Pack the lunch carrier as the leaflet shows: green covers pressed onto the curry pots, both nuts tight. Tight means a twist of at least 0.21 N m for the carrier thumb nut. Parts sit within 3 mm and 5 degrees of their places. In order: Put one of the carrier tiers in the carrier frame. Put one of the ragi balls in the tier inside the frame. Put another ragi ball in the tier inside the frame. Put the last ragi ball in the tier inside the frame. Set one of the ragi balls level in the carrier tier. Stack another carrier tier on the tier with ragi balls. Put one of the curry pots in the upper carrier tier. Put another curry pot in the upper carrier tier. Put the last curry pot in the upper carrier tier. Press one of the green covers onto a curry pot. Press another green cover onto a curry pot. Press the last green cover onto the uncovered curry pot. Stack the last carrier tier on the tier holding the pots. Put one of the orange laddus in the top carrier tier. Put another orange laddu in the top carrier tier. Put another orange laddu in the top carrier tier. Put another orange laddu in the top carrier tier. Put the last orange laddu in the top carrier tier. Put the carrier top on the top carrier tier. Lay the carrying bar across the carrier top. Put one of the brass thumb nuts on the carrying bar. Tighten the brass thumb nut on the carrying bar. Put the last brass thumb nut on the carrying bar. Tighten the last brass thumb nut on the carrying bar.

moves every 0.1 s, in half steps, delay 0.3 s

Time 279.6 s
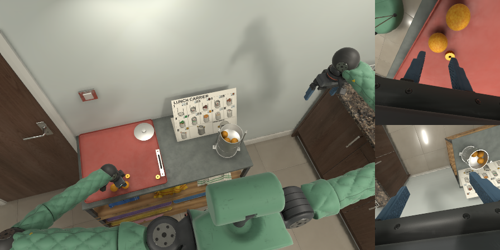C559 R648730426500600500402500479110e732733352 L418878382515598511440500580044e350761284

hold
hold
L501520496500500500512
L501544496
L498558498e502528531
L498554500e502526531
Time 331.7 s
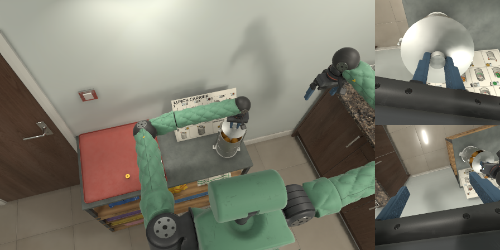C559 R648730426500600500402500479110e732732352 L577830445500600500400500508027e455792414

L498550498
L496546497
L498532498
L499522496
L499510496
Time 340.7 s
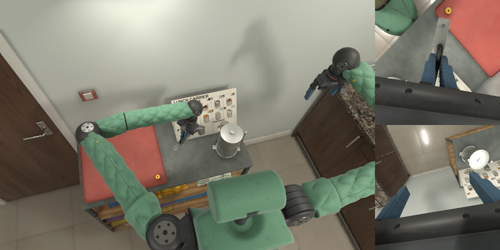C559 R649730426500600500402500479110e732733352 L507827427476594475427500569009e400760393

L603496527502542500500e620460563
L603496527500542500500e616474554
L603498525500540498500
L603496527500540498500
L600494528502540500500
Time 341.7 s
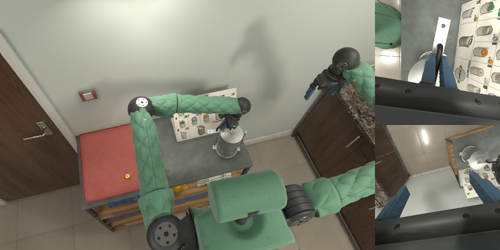C559 R648730426500600500402500479110e732732352 L560827442465594497491500600009e455750419

L520494504500510498500
hold
hold
hold
hold
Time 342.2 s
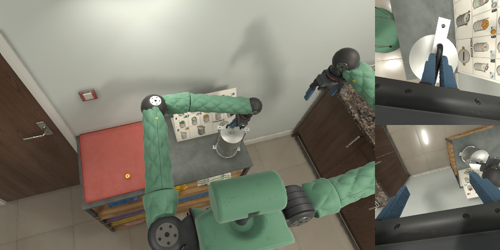C559 R648730426500600500402500479110e732732352 L573827446466594503508500600009e468750422

R498498498 L500498498
L500504498
L498508498
L496508497
L496508497
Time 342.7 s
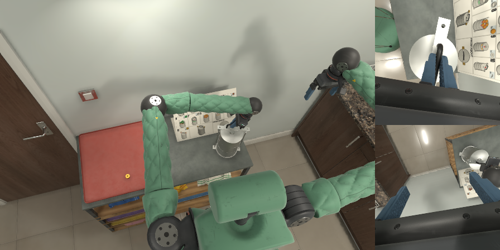C559 R648730426500600500402500479110e732732352 L573827446466594503508500600009e469749422

L498508498
L498508498
L501508496
L501508496
L499508496
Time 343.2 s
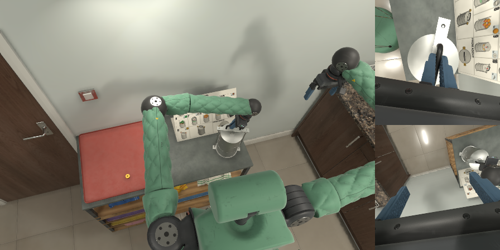C559 R648730426500600500402500479110e732732352 L572830446466594503508500600009e469751422

L498508498
L498510498
L498508498
L499508496
hold
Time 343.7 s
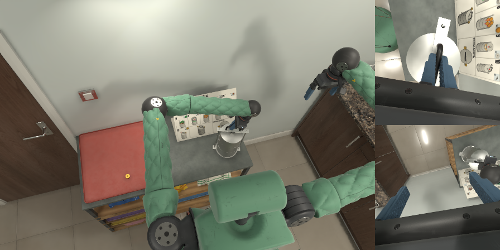C559 R648730426500600500402500479110e732732352 L573833446466594503508500600009e469753422

hold
hold
L496498497500500500527
hold
hold
hold
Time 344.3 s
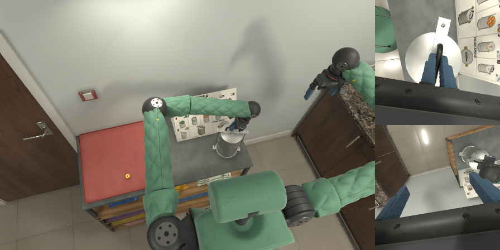C559 R648730426500600500402500479110e732732352 L573835446466594503508500600009e470755422

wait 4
L498488498
L498476498
L497464495500498500500
L493458493500496500500
L484460489500492498500e490482498
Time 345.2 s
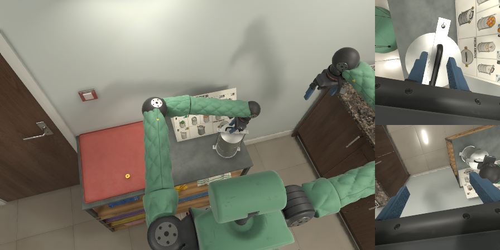C559 R648730426500600500402500479110e732732352 L573836446466594503508500600036e469754422

L471468484500488498500
L444482473501480496500
L422492460501472494500
L402500452500464492500
L396504447500462492500e394516471
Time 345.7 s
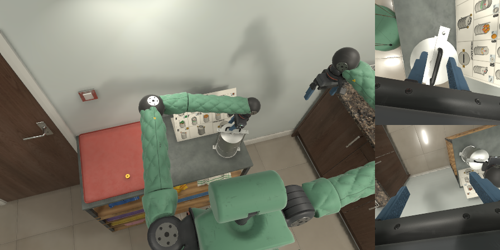C559 R648730426500600500402500479110e732732352 L571827445467594501504500600036e465749421

L394510446502462492500
L394512446502462492500
L398514447502462492500
L398520447501460494500e392524448
L398524447503460495500e394524440
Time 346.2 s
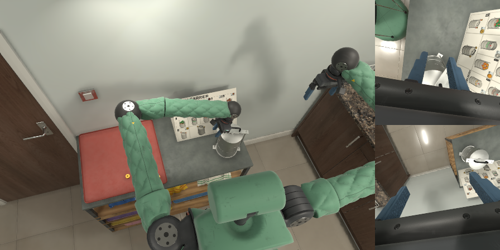C559 R648730426500600500402500479110e732733352 L546827433474596493473499596036e438752414

L398526449503462495500e397522435
L396532449504462493500e395528424
L398530451505462493500e400524419
L401532454505462495500
L401540452505462495500
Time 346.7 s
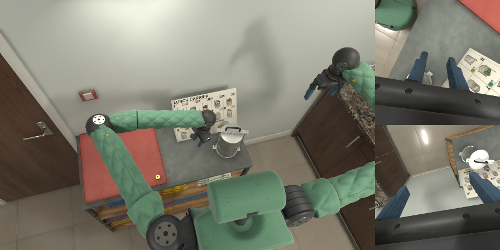C559 R648730426500600500402500479110e732733352 L523832421482598489445499583036e408757399

L403538454505462495500
L405544455507462495500e422522401
L405552455507462497500e427524398
L411556458507462497500e436528400
L416572461507462497500
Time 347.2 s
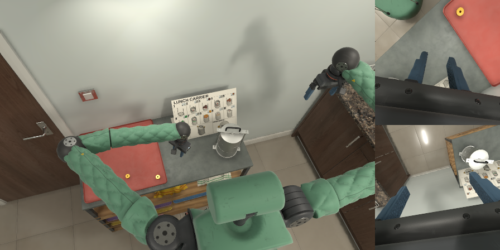C559 R648730426500600500402500479110e732733352 L497842410492599489420500560036e382764374

L429580468507462497500
L442592472509462498500
L457598481508464500500e485546454
L472594486508468500500e497544475
L483580493506472499500e504538491
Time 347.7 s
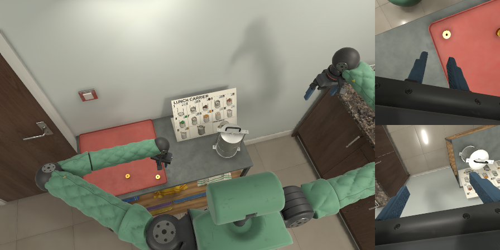C559 R648730426500600500402500479110e732733352 L473860399498600494403500526036e365771347

L491558496504480499500
L496538497504486501500
L498518498
hold
L498498498
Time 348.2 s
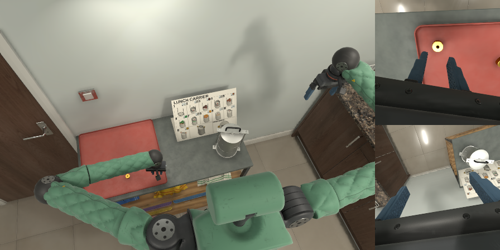C559 R648730426500600500402500479110e732734352 L466882396500600499400500500036e363781339

hold
L498502498500500498506
L498522498
L498544498
L498556498
L496554499e515524517
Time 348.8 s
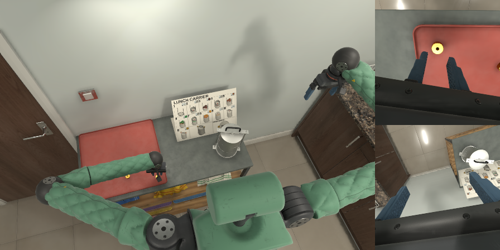C559 R648730426500600500402500479110e732733352 L466885396500600500400500497036e363783339

L498542498
L500528498
L501512496
L499502496
hold
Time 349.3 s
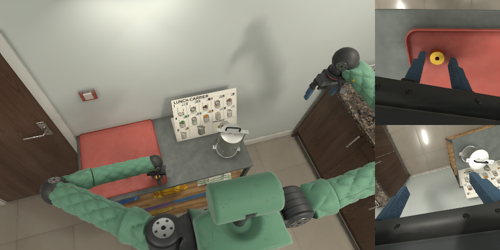C559 R648730426500600500402500479110e732733352 L466897396500600500400500497042e366789341

hold
L498498500500500500460
L498498500500500500460
L498498498500500500464
hold
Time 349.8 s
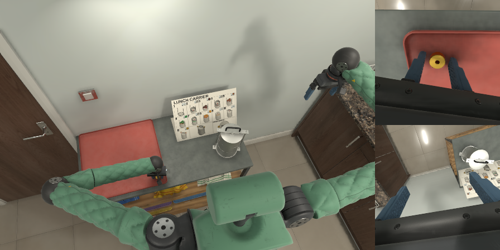C559 R648730426500600500402500479110e732733352 L466899396500600500400500497042e366790341

L498496498
L498484498
L500468498
L504450499
L512436502500498500500e499472514
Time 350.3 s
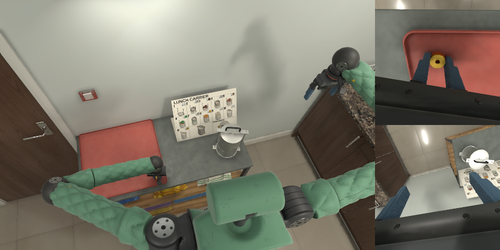C559 R648730426500600500402500479110e732733352 L466899396500600500400500497026e366790341

L534430513500492500500
L561430520500486500500
L582434528500480500500
L589438532500480500500e550506587
L593440533500480500500e555502592
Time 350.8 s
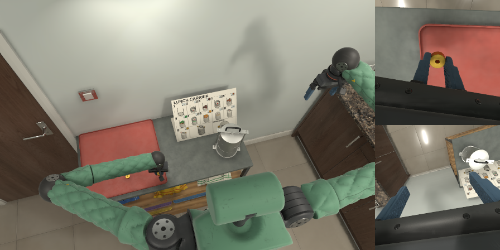C559 R648730426500600500402500479110e732733352 L471884398500600500400500493025e365785343

L593440533500478500500e561504592
L594440531500478500500e564502590
L592440530500478500500e566500587
L592440530500480498500e571498583
L591440532500480498500e575494582
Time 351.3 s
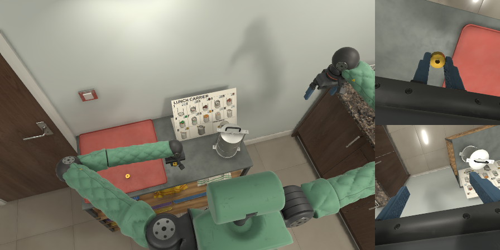C559 R648730426500600500402500479110e732733352 L492870406500600500403500476025e377785363

L593442533500478500500
L594440531500478500500
L595438533502480498500
L591440532502480498500e584488568
L592442530500478500500e589484567
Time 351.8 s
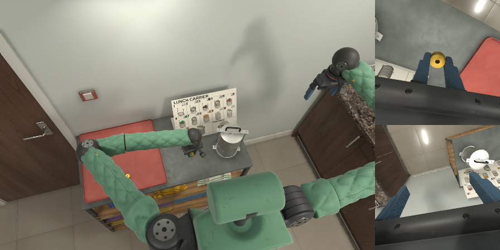C559 R648730426500600500402500479110e732733352 L519854415500600499410499456025e395784384

L594442531500478500500e595482566
L596446531500480500500
L597444534502480498500
L595450533502480498500
L597452534500478498500
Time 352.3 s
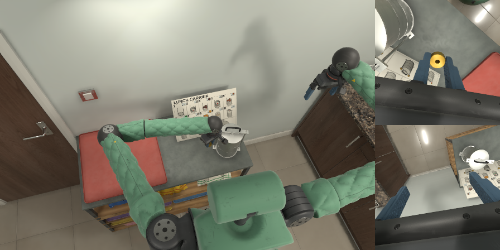C559 R648730426500600500402500479110e732733352 L544840424500600500420499440025e417781402

L601454534500478500500e609482544
L603456537502478500500e612478541
L603464537502478500500e613484535
L603472535500478498500e613492528
L599480534500480498500
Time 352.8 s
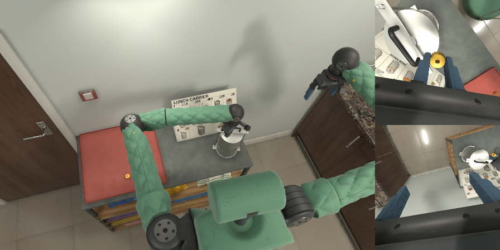C559 R648730426500600500402500479110e732733352 L567829433500600499431499427025e442777414

L584488529502484498500
L554502517502488498500
L525510507502492498500
L506518501
L500520498500496500500
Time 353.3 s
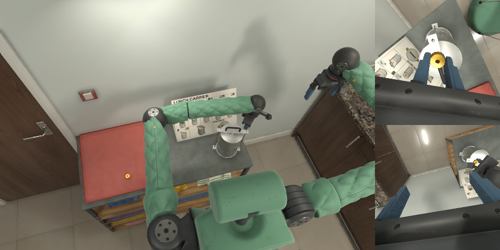C559 R648730426500600500402500479110e732732352 L593823443500600499446499416025e468774421

L498514498
hold
L498498498
hold
hold
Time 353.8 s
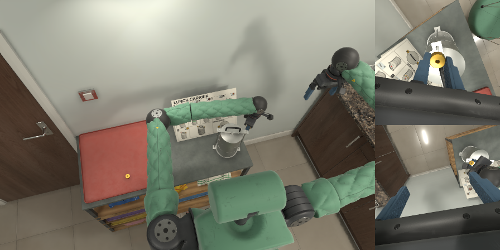C559 R648730426500600500402500479110e732732352 L597828444500600500450500413025e472776421

hold
hold
L495496497
hold
hold
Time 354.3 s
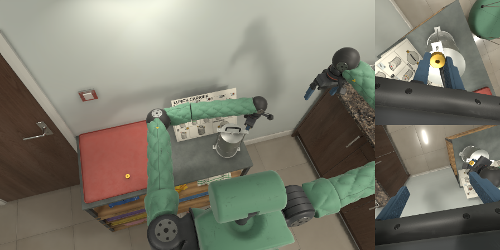C559 R648730426500600500402500479110e732732352 L597828444500600500450500414025e472776421

hold
L499498496
L498504498
L498508498
L498508498
L496508497
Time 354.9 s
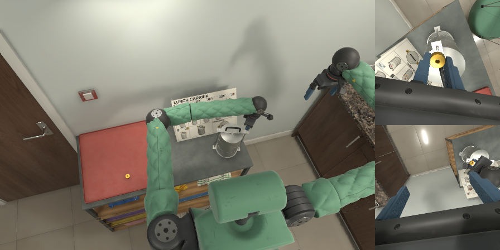C559 R648730426500600500402500479110e732732352 L596828444500600500450500414025e471776421

L496508497
L498508498
L498508498
L498510498
L498508498
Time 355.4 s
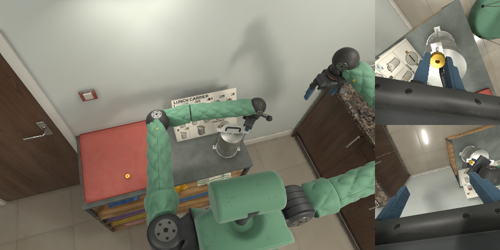C559 R648730426500600500402500479110e732732352 L596831444500600500450500414025e471778421

L499508496
L499508496
L496508497
L498508498
L498508498e512504500
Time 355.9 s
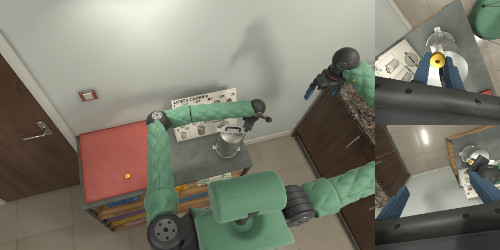C559 R648730426500600500402500479110e732732352 L596834444500600500450500414025e472780420

L499510496e512504500
L496508497
L497510495
L496510497
L496510497
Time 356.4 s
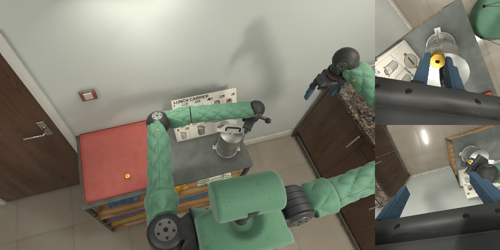C559 R648730426500600500402500479110e732732352 L596837444500600500450500414025e471781420

L496508497
L496504497
L496496497
hold
hold
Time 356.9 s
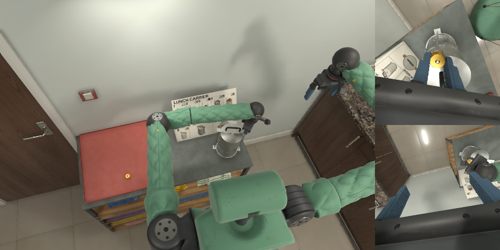C559 R648730426500600500402500479110e732732352 L596840444500600500450500414025e471783420

hold
hold
hold
hold
L498496498
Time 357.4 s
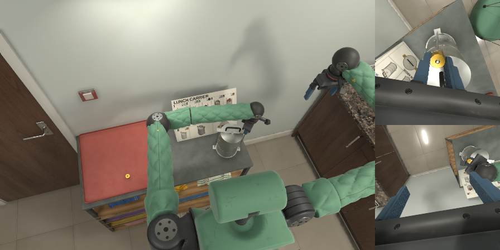C559 R648730426500600500402500479110e732732352 L596840444500600500450500414025e471783420

hold
hold
hold
L496496497500500500515
L496496497500500500511
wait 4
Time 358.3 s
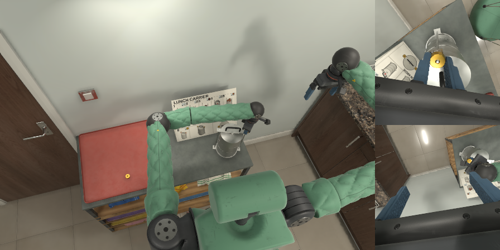C559 R648730426500600500402500479110e732732352 L596840444500600500450500414035e472783420

hold
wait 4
L501498496
hold
hold
hold
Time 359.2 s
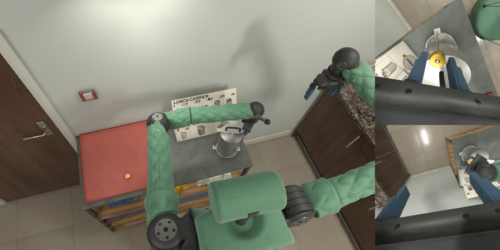C559 R648730426500600500402500479110e732732352 L596840444500600500450500414036e472783420

L496496497502500500464
hold
L498496498
hold
hold
L498498498
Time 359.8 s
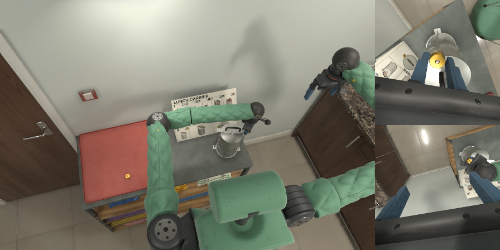C559 R648730426500600500402500479110e732732352 L596840444500600500450500414026e472782420

L498500498
hold
hold
L498500498500544500500
L498500498500588500500
L498500498500610500500e511482504
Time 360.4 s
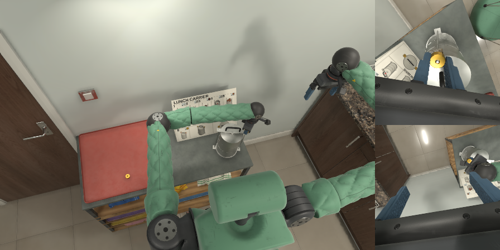C559 R648730426500600500402500479110e732732352 L596840444500600500450500414025e472782420

L498500498500612500500
L498500498500612500500e511480504
L498500498500614500500
L498500498500614500500
L498500498500612500500e514488503
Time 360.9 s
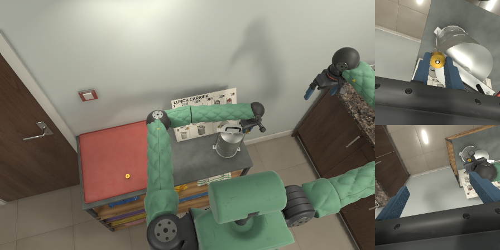C559 R648730426500600500402500479110e732732352 L596840444500600500403500474025e472779421

L498500498500614500500
L498500498500612500500e513482505
L498500498500614500500
L498500498500614500500
L498500498500612500500
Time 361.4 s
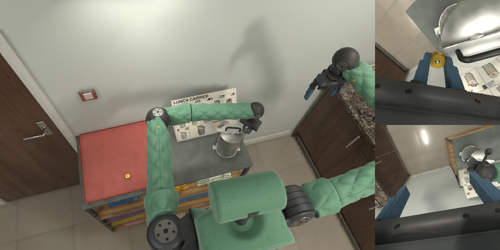C559 R648730426500600500402500479110e732732352 L596840444500600500425500567025e472774421

L498500498502614500500e514486503
L498500498502612500500
L498500498500614500500
L498500498500612500500e516498501
L498500498502614500500
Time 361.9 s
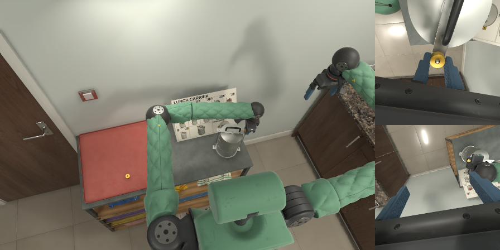C559 R648730426500600500402500479110e732732352 L596840444500600500516500599025e472770422

L498500498502612500500
L498500498500610500500e512492502
L498500498500612500500
L498500498500614500500
L498500498500610500500e512500500
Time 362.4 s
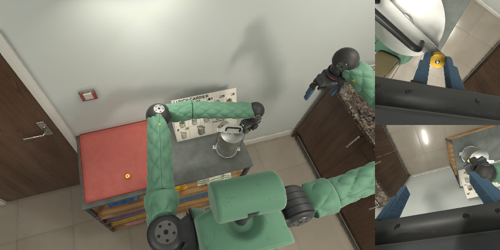C559 R648730426500600500402500479110e732732352 L596840444500600500591500540025e473767422

L498500498500610500500
L498500498500612500500e514498501
L498500498500604498500
L498500498500568498500
L498500498500526500500
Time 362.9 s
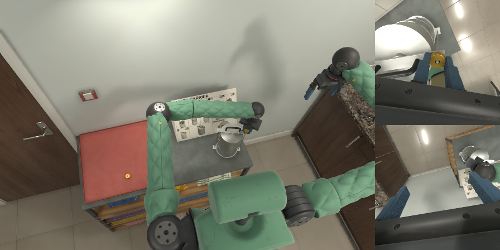C559 R648730426500600500402500479110e732732352 L596840444500600500584500445025e473764422

hold
hold
L498496498500500500500
hold
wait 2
L498496498500500500500
